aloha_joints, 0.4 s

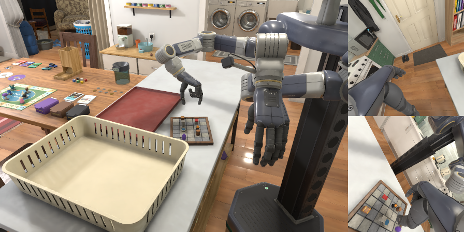R joints 47 90 -89 73 126 -106 -133, 443 -219 141, 9 25 -97, -93 36 0, 35, tips 15 12 125, 15 81 126, 6 44 74, -10 41 66, -21 39 59. L joints -37 82 48 94 -88 -96 17, 506 293 283, 10 -6 -99, -36 -93 3, 96, tips 15 12 123, 21 -106 124, 4 -106 125, -13 -107 122, -28 -104 102. Torso joints 521. Base. Camera 855 699 659, -29 -81 -51, -94 34 -1
[-0.646, 1.437, 0.840, 1.647, -1.543, -1.679, 0.303, 1.00, 0.015, 0.012, 0.123, 0.021, -0.106, 0.124, 0.004, -0.106, 0.125, -0.013, -0.107, 0.122, -0.028, -0.104, 0.102, 0.821, 1.565, -1.548, 1.266, 2.207, -1.854, -2.320, 0.37, 0.015, 0.012, 0.125, 0.015, 0.081, 0.126, 0.006, 0.044, 0.074, -0.010, 0.041, 0.066, -0.021, 0.039, 0.059, 0.521, 0.000, 0.000, 0.000]

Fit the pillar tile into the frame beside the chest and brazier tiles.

[-0.643, 1.442, 0.838, 1.642, -1.545, -1.681, 0.304, 1.00, 0.015, 0.012, 0.123, 0.021, -0.106, 0.124, 0.004, -0.106, 0.125, -0.013, -0.107, 0.122, -0.028, -0.104, 0.102, 0.925, 1.585, -1.522, 1.439, 2.253, -1.835, -2.243, 0.37, 0.015, 0.012, 0.125, 0.015, 0.081, 0.126, 0.006, 0.044, 0.074, -0.010, 0.041, 0.066, -0.020, 0.039, 0.059, 0.520, 0.000, 0.000, 0.000]
